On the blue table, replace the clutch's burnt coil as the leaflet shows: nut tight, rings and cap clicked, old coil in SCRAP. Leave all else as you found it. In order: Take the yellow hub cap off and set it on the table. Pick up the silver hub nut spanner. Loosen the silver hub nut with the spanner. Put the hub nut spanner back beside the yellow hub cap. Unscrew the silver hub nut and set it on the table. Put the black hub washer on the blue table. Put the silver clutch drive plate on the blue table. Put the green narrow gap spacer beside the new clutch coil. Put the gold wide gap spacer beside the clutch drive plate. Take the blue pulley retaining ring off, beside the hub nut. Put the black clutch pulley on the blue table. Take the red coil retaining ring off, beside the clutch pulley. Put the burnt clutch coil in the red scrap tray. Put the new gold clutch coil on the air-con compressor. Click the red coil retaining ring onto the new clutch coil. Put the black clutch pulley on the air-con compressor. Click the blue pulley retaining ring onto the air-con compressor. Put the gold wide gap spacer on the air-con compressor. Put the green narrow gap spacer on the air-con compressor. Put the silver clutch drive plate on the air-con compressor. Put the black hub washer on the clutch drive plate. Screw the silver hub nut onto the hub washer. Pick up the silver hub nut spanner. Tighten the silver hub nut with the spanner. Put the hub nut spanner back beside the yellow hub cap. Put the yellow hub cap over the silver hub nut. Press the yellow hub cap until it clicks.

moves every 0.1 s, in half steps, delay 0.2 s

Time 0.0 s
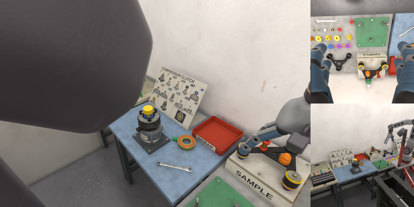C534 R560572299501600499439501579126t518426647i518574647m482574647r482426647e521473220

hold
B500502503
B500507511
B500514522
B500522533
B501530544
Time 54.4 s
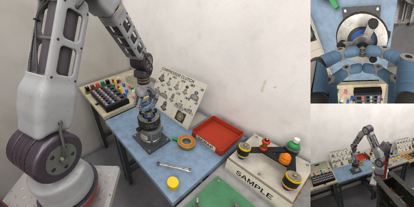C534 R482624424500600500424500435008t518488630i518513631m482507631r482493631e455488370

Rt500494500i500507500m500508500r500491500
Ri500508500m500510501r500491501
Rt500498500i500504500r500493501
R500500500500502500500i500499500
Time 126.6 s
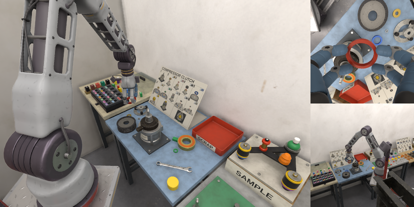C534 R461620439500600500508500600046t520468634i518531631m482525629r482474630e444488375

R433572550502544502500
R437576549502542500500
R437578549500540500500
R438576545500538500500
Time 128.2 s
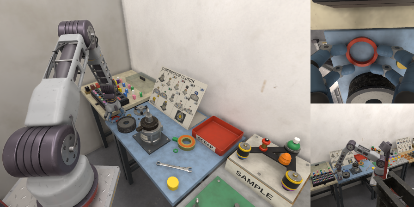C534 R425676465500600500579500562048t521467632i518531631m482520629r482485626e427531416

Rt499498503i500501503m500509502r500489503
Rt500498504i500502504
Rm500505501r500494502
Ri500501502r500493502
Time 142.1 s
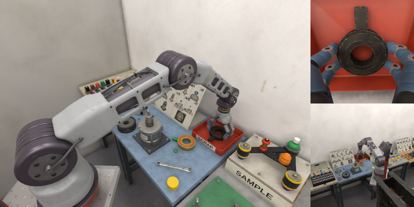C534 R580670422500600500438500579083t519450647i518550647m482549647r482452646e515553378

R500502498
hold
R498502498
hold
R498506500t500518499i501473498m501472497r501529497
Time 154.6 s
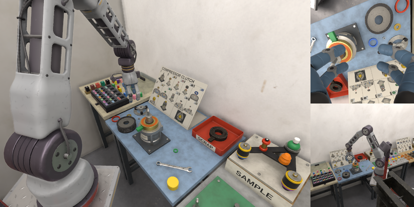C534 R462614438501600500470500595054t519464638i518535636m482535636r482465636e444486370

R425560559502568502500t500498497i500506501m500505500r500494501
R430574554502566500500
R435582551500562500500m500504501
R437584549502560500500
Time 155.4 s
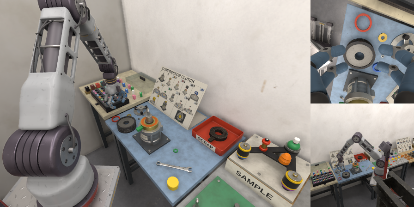C534 R432643461501600500558500582055t519464636i518536636m482536636r482464636e432505398

R476576520502536500500
R488558510502520500500
R495540505
R498520502
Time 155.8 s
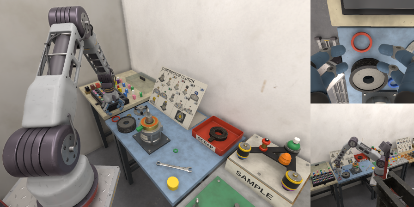C534 R425660467500600500578500563055t519464636i518536636m482536636r482464636e427520409

R500506500
hold
hold
R500508498
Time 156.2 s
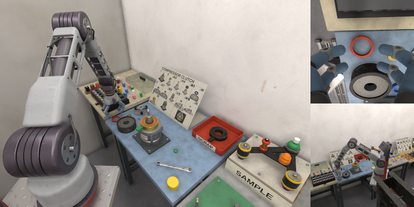C534 R424664467500600500578500562055t519464636i518536636m482536636r482464636e427524412

R500518498
R498532500
R498540500
R500538500
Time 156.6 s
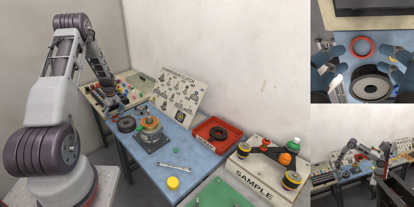C534 R424666467500600500578500562055t519464636i518536636m482536636r482464636e427525412

R500530500
R500522500
R500516500t500502498i500498498m500498498r500502498
R500512500t500506495i500495495m500495495r500505495
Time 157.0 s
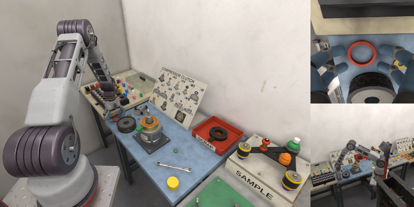C534 R424674467500600500578500562055t519464636i518536636m482536636r482464636e426530415

R500512500
R500508500i500496497m500496497r500504497
Rt500499500i500496499m500497499r500504499
Rt500495504i500495500m500495500r500505500
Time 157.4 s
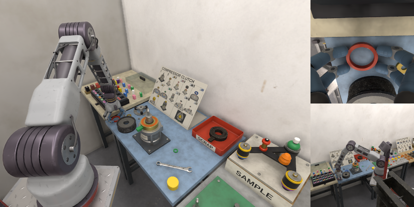C534 R424676467500600500578501562045t518470631i518531631m482531631r482469631e426532416

Ri500499500m500495500r500501500
Rt500504499i500494498m500493498r500507498
Rt500516493i500481491m500482491r500520491
Rt500523489i500471483m500472483r500531482
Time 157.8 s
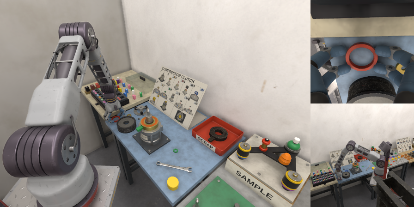C534 R424676467500600500578500562047t519465634i518529631m482528631r482470631e426533417

Rt500523489i500468481m500469480r500534479
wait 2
R500492500t499522489
R500480500
R500460500
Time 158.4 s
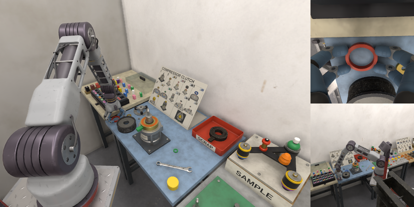C534 R424677467500600500578500562043t519469633i518529630m482528631r482470631e426533417

R500444498
R507420493500490500500
R517406485500478500500
R534402472500468500500
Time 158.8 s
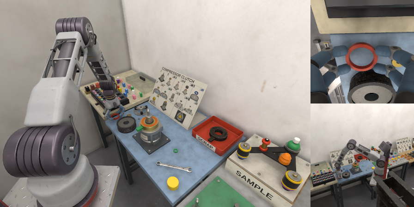C534 R424669467500600500578500562043t519469633i518529630m482528631r482470631e427527414

R550408463500464500500
R560414455500460500500
R565420449500456498500
R567422448498452498500
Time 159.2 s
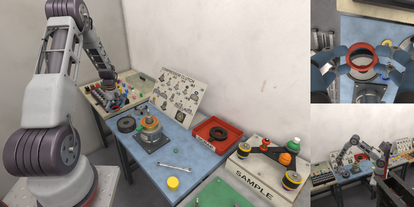C534 R431649462500600500564500577043t519469633i518529630m482528631r482470631e431511403

R568422446498450500500
R568424446500448500500
R570430444500448500500
R577440442498448500500
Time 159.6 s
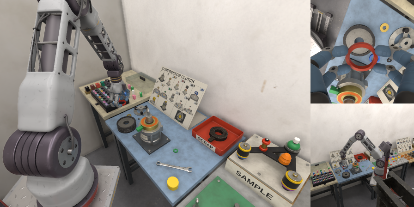C534 R445633451500600500535500594043t519469633i518529630m482528631r482470631e438498389

R581450438498446500500
R586466433500446498500
R589478432500448498500
R586490435498452498500
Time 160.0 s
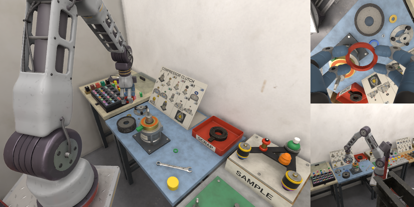C534 R461619439499600500497500600043t519469633i518529630m482528631r482470631e444488374

R579500440498454500500
R564512451500456500500
R548524464500460498500
R524542480498466498500
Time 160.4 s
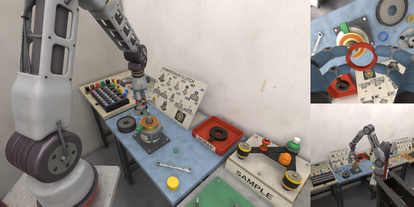C534 R479617425500600500462500593043t519469633i518529630m482528631r482470631e451485366

R507556493498472498500
R502552500500484500500
R500538502
R500520500
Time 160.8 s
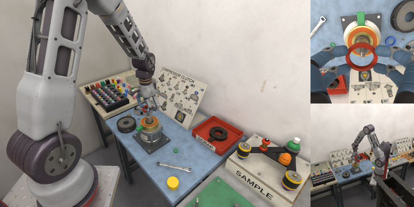C534 R485625420500600500440500580043t519469633i518529630m482528631r482470631e456488368

hold
R500500500500500498500
hold
hold
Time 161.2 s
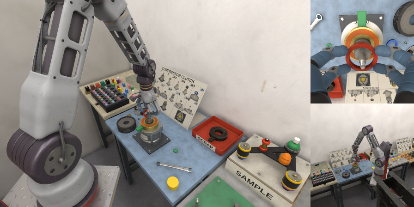C534 R485630420499600500438500579043t519469633i518529630m482528631r482470631e458490371

R500506502
R500514502
R500524502
R500530500
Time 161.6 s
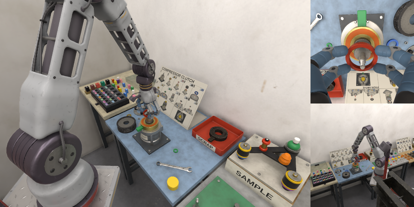C534 R485630420500600500438500578043t519469633i518529630m482528631r482470631e458490372

R500536500
R500536500
R500532500
R500530500
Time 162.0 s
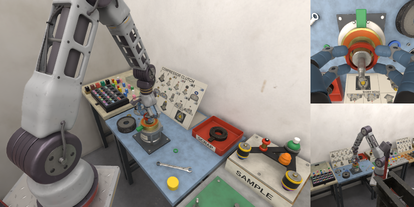C534 R485637421500600500438500578043t519469633i518529630m482528631r482470631e460493376

R500526500
R500526500
R500526500
R502532500
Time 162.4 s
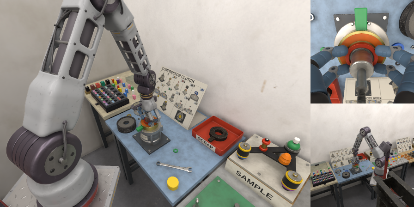C534 R485643421500600500438500578043t519469633i518529630m482528631r482470631e462497379

R502532500i500468482m500469481r500533481
hold
hold
R502516502t500512496i500482493m500482493r500519493
R502502502t500500501i500499501m500499501r500501501
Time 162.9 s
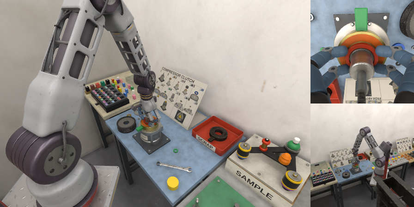C534 R485643420501600500438500578044t519469631i518529629m482529630r482470630e462497380

R502500500m500500501r500500501
R502500500t500499501i500501500m500501500r500499500
Rt500498502i500501500m500501500
Rt500498503i500502500m500501500r500498500
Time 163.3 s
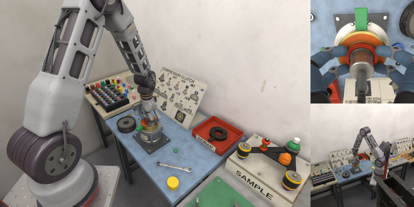C534 R485643421500600500438500578044t519469632i518529630m482529631r482470631e462497380

Rt500497504i500504503m500504501r500497503
Rt500498503m500503501
Rt500498502i500502502
Rt500498501
R500502500t500499499i500499500
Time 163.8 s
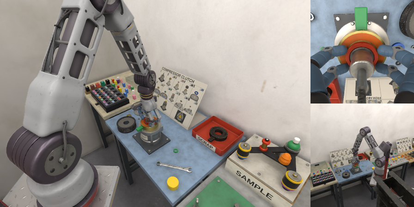C534 R485643421500600500438500578050t519467635i518534633m482532631r482466633e462497379

R500494500t500499498
R500484500t500498498i500499499m500500499
R498466500t500494506i500505506m500506507r500496506
R498450500t500492512i500509511m500508512r500492511
R500428500t500490511i500511512m500508512r500490511
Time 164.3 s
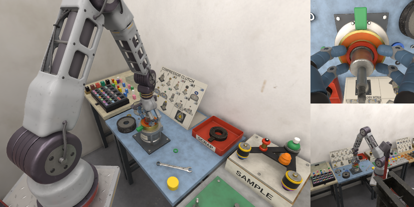C534 R485641421500600500438500578050t519466633i518533633m482532631r482466633e462496378

R500414500t500490506i500510508m500511508r500490507
R500412500t500490502i500510504m500512504r500490503
R498424502t500489500i500510501m500512502r500489501
R486444511t500488500i500511500m500511500r500489500
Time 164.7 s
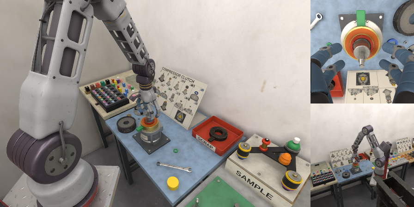C534 R485627421500600500438500579075t519454646i518546645m482544645r482455645e457489370

R469464523t500488500i500511500m500511500r500489500
R448482537t500489500i500511500m500512500r500489500
R432492548500500502500t500492501i500511500m500512500r500489500
R418498557t500492500i500508500r500492500
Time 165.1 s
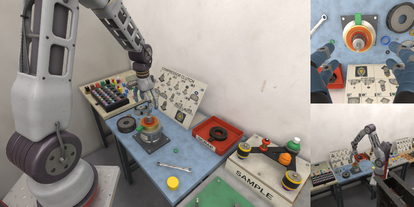C534 R482615423501600500438500579103t519439647i518559647m482558646r482441646e451484363

R413504560t500497500
R412512562
R417524559
R429544551
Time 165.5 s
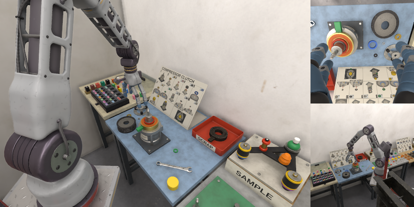C534 R466613434500600500438500579125t519429647i518570647m482570646r482430646e444485368

R445566540
R464588528
R479602516
R488608510
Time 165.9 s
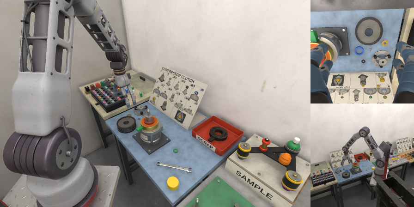C534 R451623445500600500438500579125t519429647i518570647m482571646r482430646e439491380

R491604506
R493592505
R495578503
R497556504
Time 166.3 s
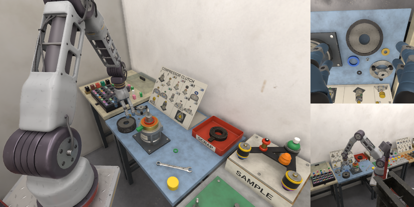C534 R447644447500600500438500579125t519429647i518570647m482571646r482430646e440503394

R498536502
R500518502
R500506500
hold
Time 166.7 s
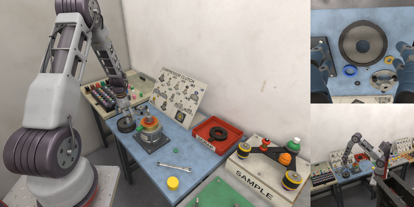C534 R446657448500600500438500578125t519429647i518570647m482570646r482430646e440511402

hold
R500510500
R498520500
R498536502
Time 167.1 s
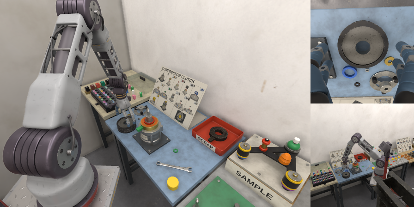C534 R446658448500600500438500578125t519429647i518570647m482571646r482430646e440511402

R498544502
R500542500
R500532500
R500522500
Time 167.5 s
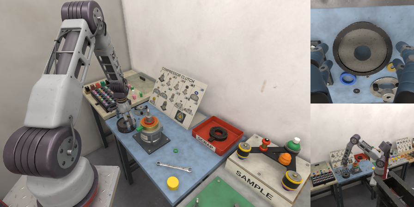C534 R446666448500600500438500578125t519429647i518570647m482570646r482430646e441516406

R500516502t500502500i500498500m500498500r500502500
R500508500t500505500i500495500m500494500r500505500
R500506500t500505500r500505500
Rt500504500i500496500m500495500r500505500
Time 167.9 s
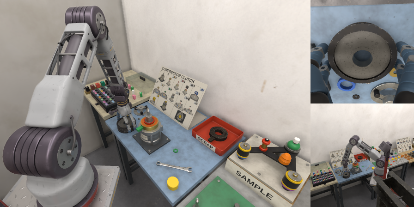C534 R446670448500600500438499578122t519431647i518569647m482569647r482431647e441520409

Ri500496500m500495500r500505500
Rt500502500i500496500m500498500r500505500
Rt500503500i500501500m500500501r500499500
Rt500501500i500499500m500498501r500502501
Rt500513502i500476502m500475502r500524502
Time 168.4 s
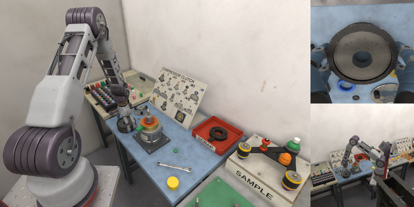C534 R446671448500600500438499578112t519437647i518565646m482565646r482436646e441521409

Rt500529502i500452499m500452498r500547498
Rt500542498i500437491m500436490r500563490
hold
Rm500438490
hold
R500492500
R500482500
R500462500
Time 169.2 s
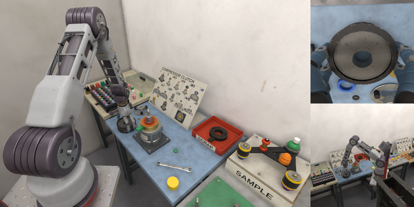C534 R446671448500600500438499578106t520439647i518562647m482562647r482439647e441521409

R500440500
R500416500
R502394498
R507382495
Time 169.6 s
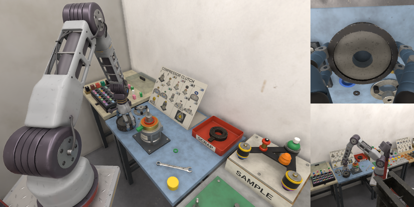C534 R446665448500600500438500578106t520439647i518562647m482562647r482439647e441516406

R509382494
R512384492
R514384491
R519388485
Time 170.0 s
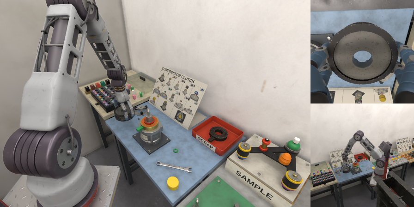C534 R447643447500600500438499579106t520439647i518562647m482562647r482439647e440502393

R529394479
R545410468
R561428457
R576454446
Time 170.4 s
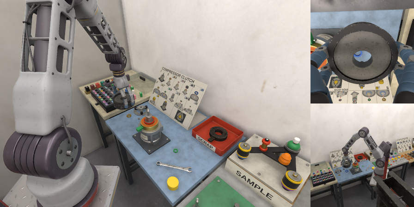C534 R451621444500600500438500579106t520439647i518562647m482562647r482439647e439490378

R585474439
R590488438
R587492440
R576498446
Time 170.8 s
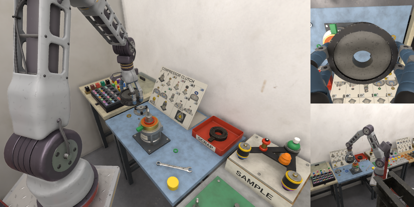C534 R466611433499600500438499579106t520439647i518562647m482562647r482439647e444484366

R561506457
R540522473
R521538486
R507552495
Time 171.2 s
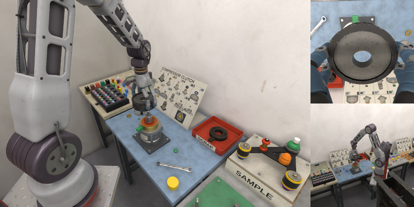C534 R482612422499600500438499578106t520439647i518562647m482562647r482439647e450483361

R502556498
R500548500
R500532500t498540498i501438491m501438490r501561490
R500510500
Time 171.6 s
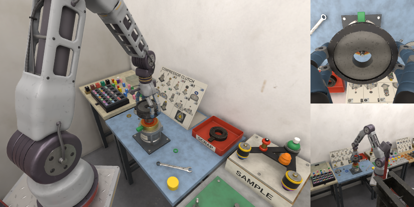C534 R485623420499600500438500579106t520439647i518562647m482562647r482439647e455487367

R500498500i501438491m501438490r501561490
Ri501438491m501438490r501561490
Ri501438491m501438490r501561490
R500494500i501438491m501438490r501561490
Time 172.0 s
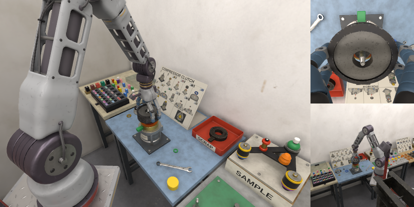C534 R485628420500600500438500579106t519439647i518562647m482562647r482439647e457489370

R500498500i501438491m501438490r501561490
R500506500i501438491m501438490r501561490
R500514500i501438491m501439490r501561490
R500520500i501438491m501439490r501561490
R500524500i501438491m501439490r501561490
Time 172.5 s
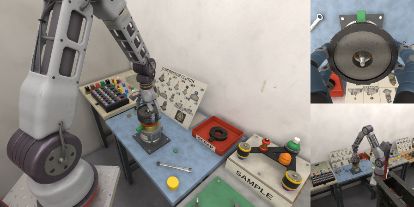C534 R485629420500600500438500579106t519439647i518562647m482562647r482439647e458490371

R500528500500500498500i501438490m501438490r501561490
R500530500i501438491m501438490r501561490
R500528500i501438491m501438490r501561490
R502526500i501438491m501438490r501561490
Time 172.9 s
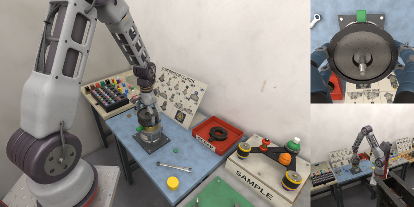C534 R485634420500600500438500579107t519439647i518562647m482562647r482439647e459492374

R502524500i501438490m501438490r501561490
R502524500i501438490m501438490r501561490
R500526500
R500526500
